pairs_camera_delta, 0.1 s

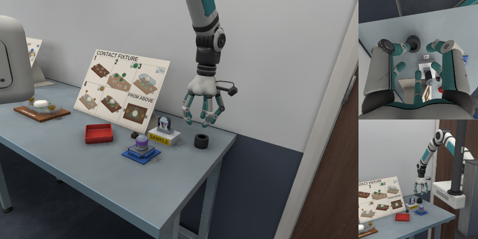R 70 -3 721, -9 92 37, -100 -9 -1, 66, tips 0 -41 147, 39 -12 146, 25 33 147, -24 33 146, -39 -13 146. Base. Camera 370, 8 -92 -38

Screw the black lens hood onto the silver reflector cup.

position x=+14 y=+19 z=+14 rotation rx=+0.2 ry=-2.8 rz=-1.1 grip=+1 thumb thumb_x=+0 thumb_y=+0 thumb_z=+0 index index_x=+0 index_y=-1 index_z=+0 middle middle_x=+0 middle_y=+0 middle_z=+0 ring ring_x=+0 ring_y=+0 ring_z=+0 little little_x=+0 little_y=+0 little_z=+0 | base forward=+0 left=+0 turn_left=+0.0
